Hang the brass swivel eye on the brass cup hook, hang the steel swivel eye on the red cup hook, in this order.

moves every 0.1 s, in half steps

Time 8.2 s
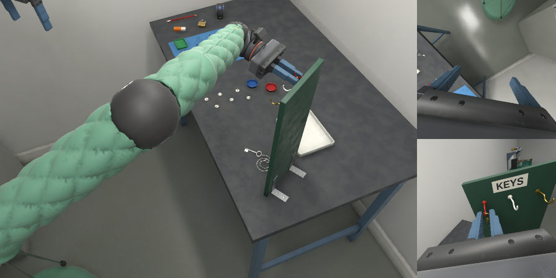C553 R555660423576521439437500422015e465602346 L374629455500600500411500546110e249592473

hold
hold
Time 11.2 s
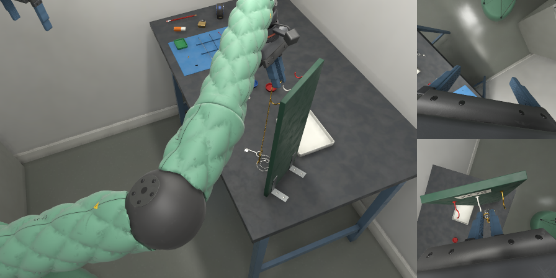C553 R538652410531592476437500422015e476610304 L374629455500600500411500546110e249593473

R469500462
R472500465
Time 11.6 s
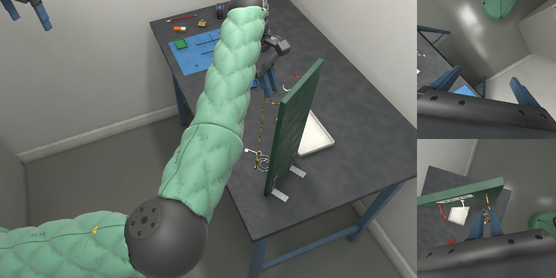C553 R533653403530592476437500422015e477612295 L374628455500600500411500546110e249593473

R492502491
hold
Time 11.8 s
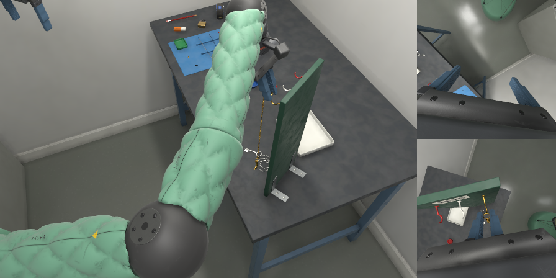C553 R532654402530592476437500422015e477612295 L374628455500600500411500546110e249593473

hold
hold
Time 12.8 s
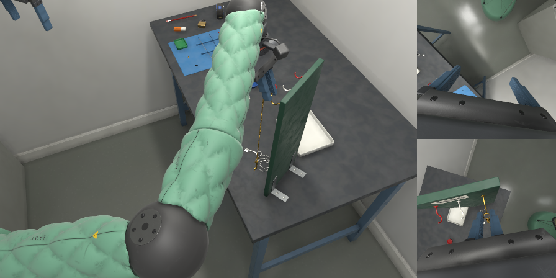C553 R532654402530592475437500422015e477612294 L374629455500600500411500546110e249593473

R497500497
R499504496501500498500
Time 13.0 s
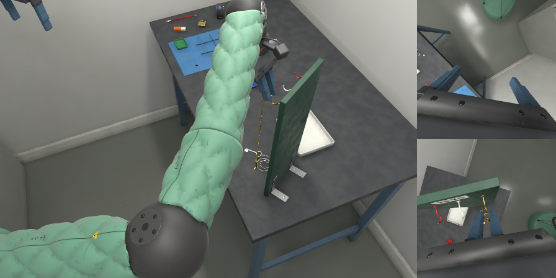C553 R532654402530592475437500422015e477612294 L374629455500600500411500546110e249593473

R502508494496500493500
R502510494489500487500
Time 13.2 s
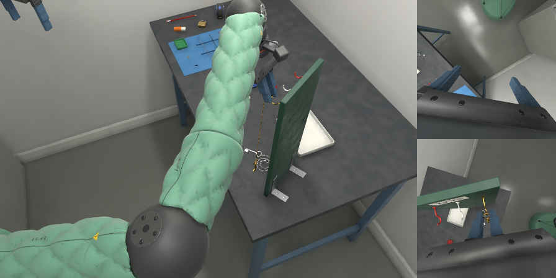C553 R533655402532591475437500422015e477613294 L374629455500600500411500546110e249593473

R499508496483500479500
R499506496479500473500
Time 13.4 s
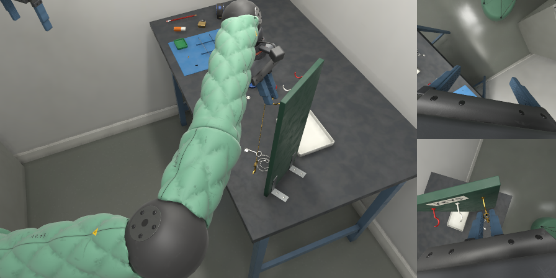C553 R533657401539587469437500422015e477611296 L374629455500600500411500546110e249593473

R499502498477500471500e483462551
R499500496475500470500e478454556
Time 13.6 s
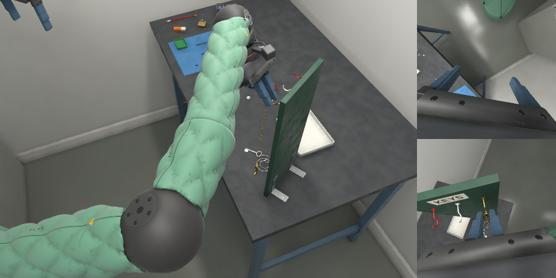C553 R534658401547579462437500422015e475607299 L374629455500600500411500546110e249593473

R500498494476500468500
R502500494476500468500
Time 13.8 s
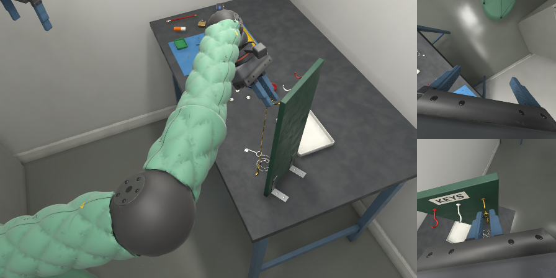C553 R534658401556570455437500422015e473603302 L373629455500600500411500546110e249593473

R502500492475502470500
R502500494475502470500
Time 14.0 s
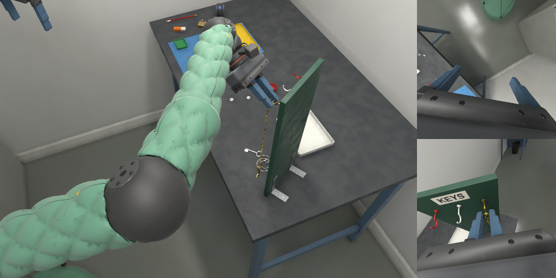C553 R535658400562561450437500422015e471600306 L373629455500600500411500546110e249593473

R502498494476500468500
R502498494477500471500
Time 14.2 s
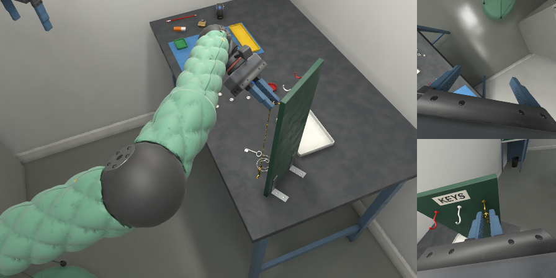C553 R535659400569546444437500423015e470598310 L374629455500600500411500546110e249593473

R499498496482500476500
R497498497488500484500
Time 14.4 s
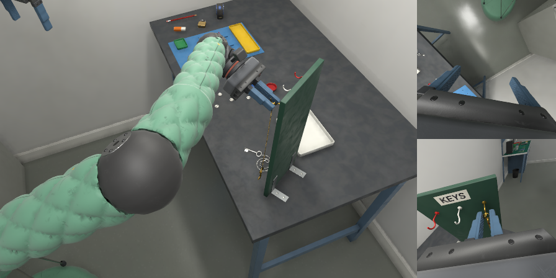C553 R536659400572536441437500423015e468596314 L374629455500600500411500546110e249593473

R497496497492500491500
hold
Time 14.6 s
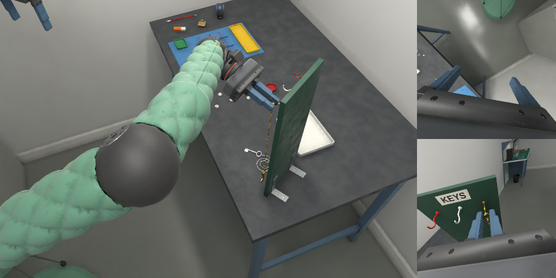C553 R536659399574531440437500422015e468596316 L373629455500600500411500546110e249593473

hold
hold
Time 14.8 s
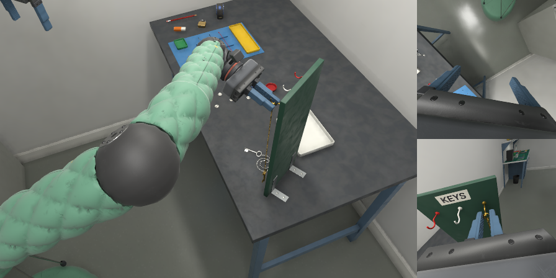C553 R536659399574531440437500423015e468596316 L374629455500600500411500546110e249593473

hold
R496496499
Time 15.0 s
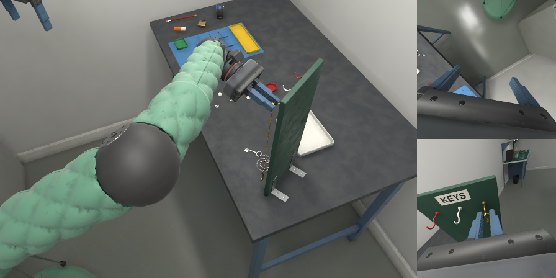C553 R536659399574531440437500423015e468596316 L374629455500600500411500546110e249593473

hold
hold
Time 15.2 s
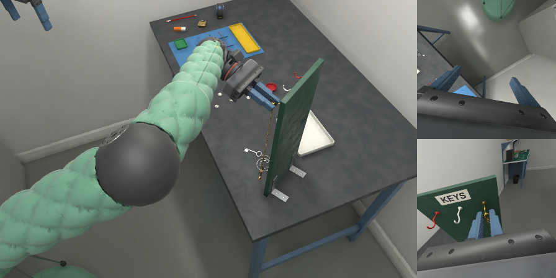C553 R536659399574531440437500423015e468596316 L374629455500600500411500546110e249593473

hold
hold
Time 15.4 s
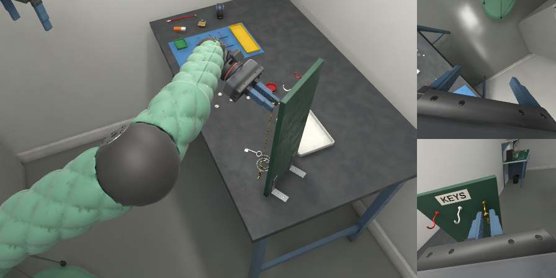C553 R536659399574531440437500423015e468596316 L374629455500600500411500546110e249593473

hold
hold
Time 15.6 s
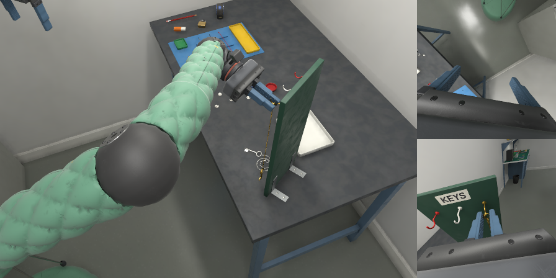C553 R536659399574531440437500423015e468596316 L374629455500600500411500546110e249593473

R496496499501500498510
R496496499501500498507
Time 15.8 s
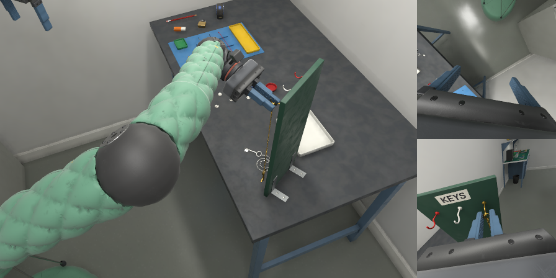C553 R536659399574531440437500423015e468596316 L374629455500600500411500546110e249593473

hold
hold
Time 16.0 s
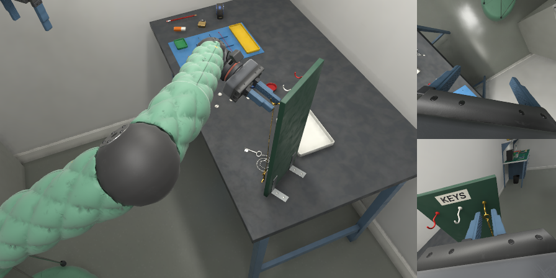C553 R536659399574530440437500423022e468596316 L374629455500600500411500546110e249593473

hold
hold
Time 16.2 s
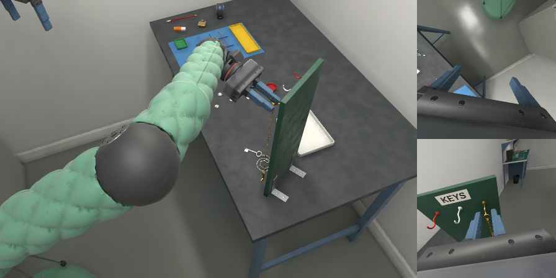C553 R536659399574530440437500423022e468596316 L374629455500600500411500546110e249593473

hold
hold
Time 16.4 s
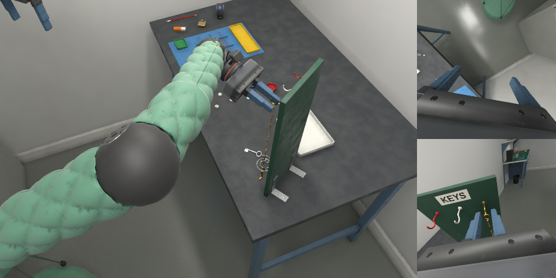C553 R536659399574531440437500423022e468596316 L374629455500600500411500546110e249593473

hold
R491494502
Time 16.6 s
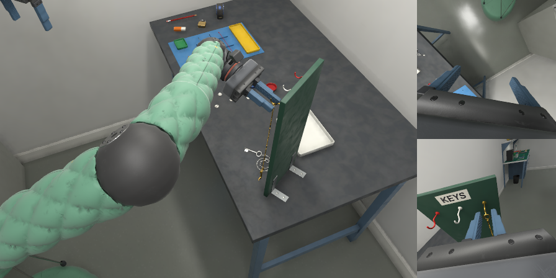C553 R536659399574531440437500423022e468596316 L374629455500600500411500546110e249593473

R485492508
R478490519501498502500
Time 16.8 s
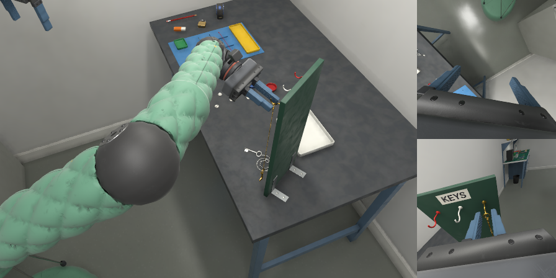C553 R535659400574531440437500423022e467595317 L374629455500600500411500546110e249593473

R473494530501498504500
R479510538504496507500
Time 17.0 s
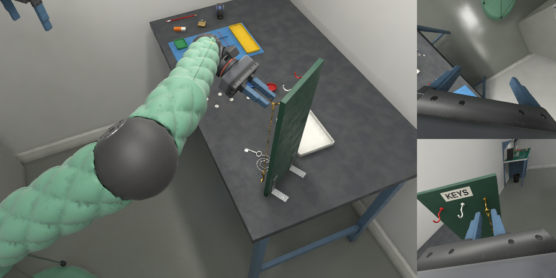C553 R533659402574532441437500422022e467595319 L374629455500600500411500546110e249593473

R490530543506492510500
R509554542508490515500
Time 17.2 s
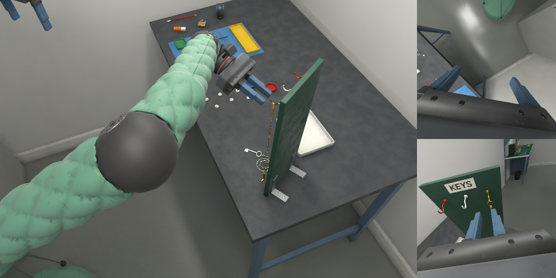C553 R531661407574535442439499421022e467596322 L373629455500600500411500546110e249593473

R523576538511488520500
R529588531511486520500
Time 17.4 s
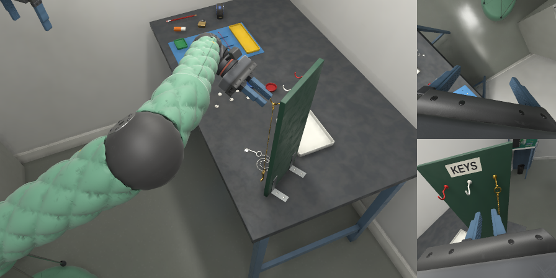C553 R534670413573543448443498418022e469600324 L374629455500600500411500546110e250593473

R525594528511484520500e531562521
R520598524512484522500
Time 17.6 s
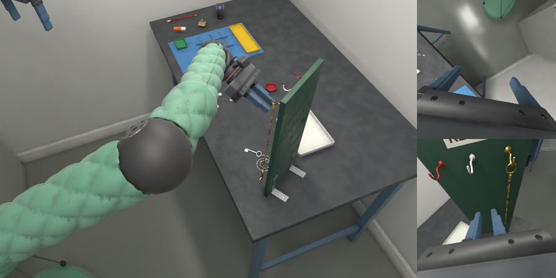C553 R536678415573548452446497416022e472606325 L374629455500600500411500546110e249592473

R517598519513484520500
R516600517513484520500
